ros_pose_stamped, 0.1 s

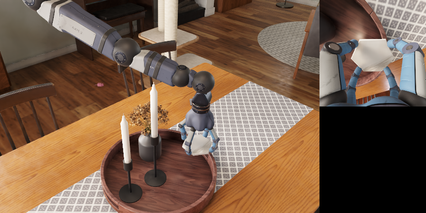R 564 25 856, 0 0 -100, 98 -21 0, 95, tips 0 -55 147, 55 0 146, 1 55 147, -55 -1 147. Base. Camera 759 -761 1576, -33 75 -57, 92 40 0
pose: {position: {x: 0.5642, y: 0.0251, z: 0.8561}, orientation: {x: 0.779, y: 0.627, z: -0.001, w: 0.001}}
gripper: {position: 0.0946}
thumb: {thumb_x: 0.0000, thumb_y: -0.0553, thumb_z: 0.1466}
index: {index_x: 0.0551, index_y: 0.0001, index_z: 0.1464}
middle: {middle_x: 0.0007, middle_y: 0.0553, middle_z: 0.1466}
ring: {ring_x: -0.0554, ring_y: -0.0008, ring_z: 0.1467}
base: {forward: 0.0000, left: 0.0000, turn_left: 0.000}

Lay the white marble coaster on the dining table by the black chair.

pose: {position: {x: 0.5644, y: 0.0828, z: 0.8710}, orientation: {x: 0.811, y: 0.585, z: -0.001, w: 0.001}}
gripper: {position: 0.0798}
thumb: {thumb_x: 0.0000, thumb_y: -0.0381, thumb_z: 0.1445}
index: {index_x: 0.0271, index_y: -0.0017, index_z: 0.1414}
middle: {middle_x: -0.0023, middle_y: 0.0263, middle_z: 0.1416}
ring: {ring_x: -0.0273, ring_y: 0.0030, ring_z: 0.1417}
base: {forward: -0.0001, left: -0.0001, turn_left: 0.000}
